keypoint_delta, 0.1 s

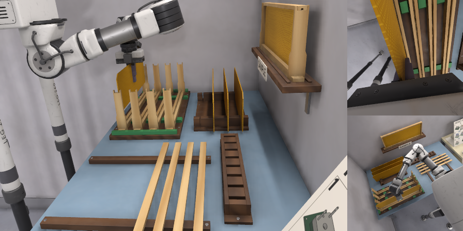R -197 299 1220, 0 100 0, 99 0 -12, 3. Base. Camera 458, -3 36 93, 100 7 0

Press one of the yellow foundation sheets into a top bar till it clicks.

R500534500504500499496500501 B500500500
